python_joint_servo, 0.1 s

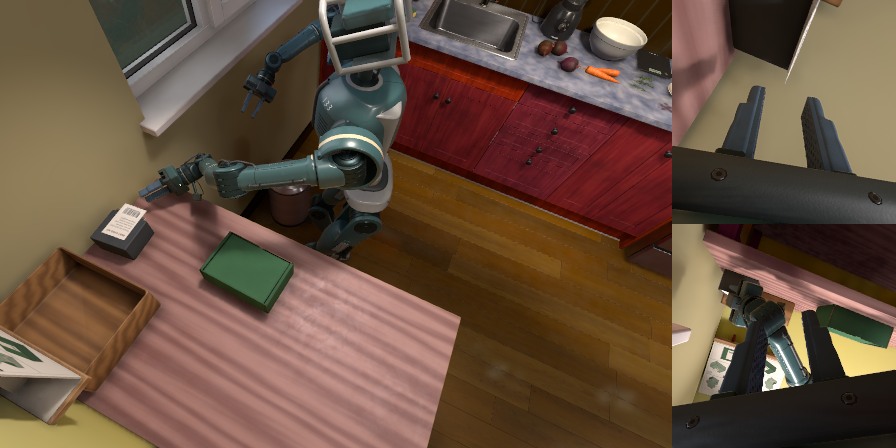R joints 60 78 -83 120 129 -25 -100, 413 -172 132, 33 82 -47, -86 6 -50, 30. L joints 80 11 -124 65 16 -86 44, 671 211 83, 79 60 -17, 6 20 98, 31. Torso joints 443. Base. Camera 107 837 1047, -5 -52 -85, -99 -7 9
right.servo_j([1.050, 1.358, -1.445, 2.094, 2.257, -0.442, -1.749])
right.gripper.move(0.030)
left.servo_j([1.402, 0.193, -2.171, 1.133, 0.276, -1.494, 0.762])
left.gripper.move(0.031)
torso.move(0.443)
base.move(0.000, 0.000, 0.000)

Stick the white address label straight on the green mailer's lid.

left.servo_j([1.402, 0.202, -2.172, 1.133, 0.272, -1.485, 0.763])
